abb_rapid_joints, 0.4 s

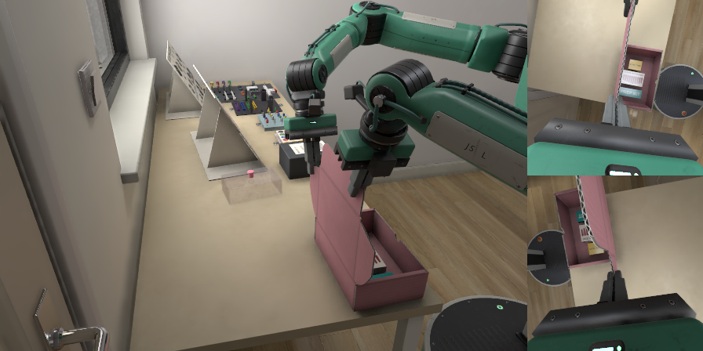R joints 103 37 -108 89 114 -66 -46, 655 -149 185, 0 33 -95, 100 1 0, 2. L joints 86 30 -72 89 92 -87 -31, 651 68 255, 7 -33 -94, -100 0 -8, 2. Torso joints 596. Base. Camera 935 637 625, -18 -86 -48, -98 22 -3
T_ROB_R: MoveAbsJ [103.0,37.4,-108.1,88.6,114.0,-66.2,-45.6], vmax, fine, tool0;
T_ROB_R: g_MoveTo 1.7;
T_ROB_L: MoveAbsJ [86.0,29.6,-72.4,89.4,92.1,-86.8,-31.3], vmax, fine, tool0;
T_ROB_L: g_MoveTo 2.1;
Set_torso [596.0];
Set_base [0.0,0.0,0.0];

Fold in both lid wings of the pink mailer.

T_ROB_R: g_MoveTo 0.0;
T_ROB_L: MoveAbsJ [84.6,35.2,-73.8,104.7,75.8,-77.5,-24.9], vmax, fine, tool0;
T_ROB_L: g_MoveTo 0.3;
Set_base [-0.1,0.2,0.0];
